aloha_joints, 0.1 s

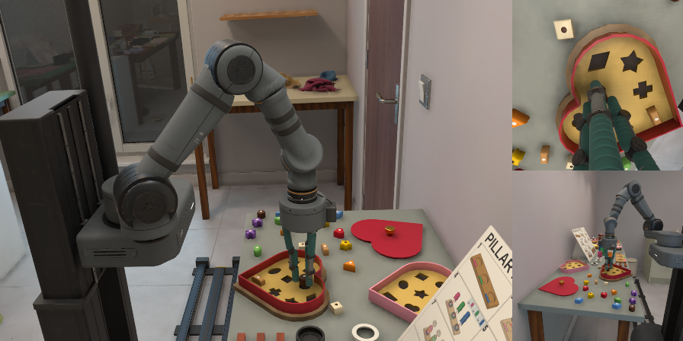R joints 64 -88 34 120 -8 29 47, 425 -8 45, 0 0 -100, -51 -86 0, 24. Torso joints 742. Base. Camera 404 -950 696, -7 92 -38, 100 5 -6
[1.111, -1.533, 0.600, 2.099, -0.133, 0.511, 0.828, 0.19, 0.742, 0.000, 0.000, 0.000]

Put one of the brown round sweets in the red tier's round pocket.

[1.140, -1.563, 0.633, 2.080, -0.128, 0.492, 0.833, 0.16, 0.740, 0.000, 0.000, 0.000]
